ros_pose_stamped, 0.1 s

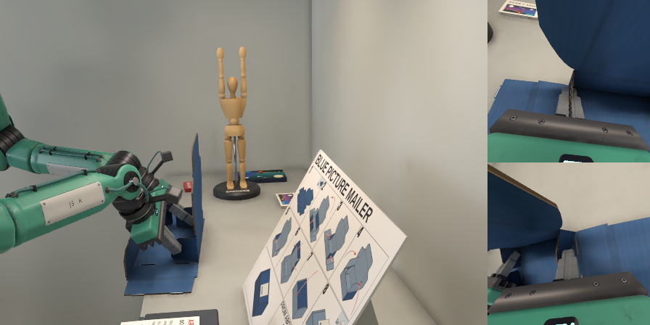R 566 -5 810, 46 37 -81, -6 -90 -44, 0. L 600 199 793, 76 -7 -65, -9 -100 0, 2. Base. Camera 625 -1088 1266, 8 96 -25, 100 -9 -3
right_pose: {position: {x: 0.5655, y: -0.0053, z: 0.8098}, orientation: {x: -0.948, y: 0.081, z: -0.223, w: 0.212}}
right_gripper: {position: 0.0000}
left_pose: {position: {x: 0.6001, y: 0.1995, z: 0.7931}, orientation: {x: 0.906, y: -0.042, z: 0.420, w: 0.019}}
left_gripper: {position: 0.0023}
base: {forward: 0.0000, left: 0.0000, turn_left: 0.000}

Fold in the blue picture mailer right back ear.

right_pose: {position: {x: 0.5790, y: 0.0178, z: 0.8096}, orientation: {x: -0.957, y: 0.072, z: -0.224, w: 0.168}}
left_pose: {position: {x: 0.6017, y: 0.1995, z: 0.7811}, orientation: {x: 0.903, y: -0.038, z: 0.428, w: 0.019}}
left_gripper: {position: 0.0000}
base: {forward: -0.0001, left: 0.0000, turn_left: 0.000}
